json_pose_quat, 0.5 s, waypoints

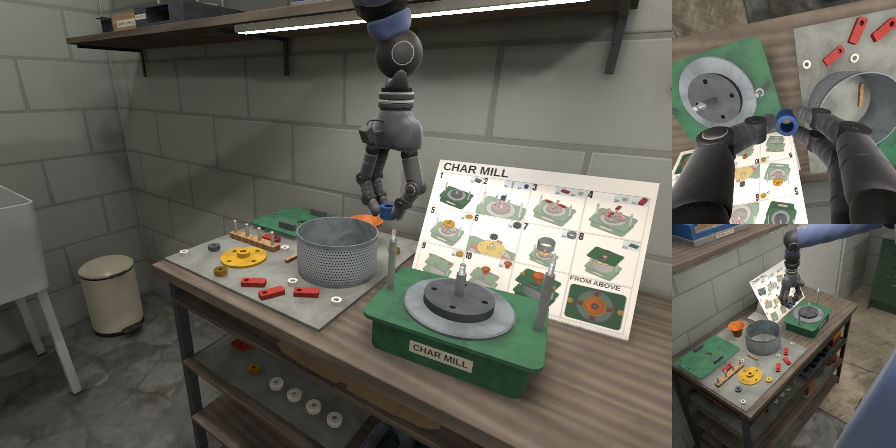R 870 -312 218, 1 0 -100, -1 100 0, 19, tips 0 -20 176, 15 21 177, -15 22 178. Base. Camera 351 -758 433, 61 71 -35, 76 -65 1
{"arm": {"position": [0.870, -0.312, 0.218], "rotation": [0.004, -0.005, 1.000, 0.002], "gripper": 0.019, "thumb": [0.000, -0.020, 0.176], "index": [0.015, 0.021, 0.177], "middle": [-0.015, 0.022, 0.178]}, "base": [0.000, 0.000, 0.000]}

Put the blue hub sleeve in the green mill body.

{"arm": {"position": [0.882, -0.481, 0.188], "rotation": [0.003, 0.003, 1.000, -0.001], "gripper": 0.005, "thumb": [0.000, -0.014, 0.174], "index": [0.015, 0.016, 0.176], "middle": [-0.015, 0.017, 0.176]}}
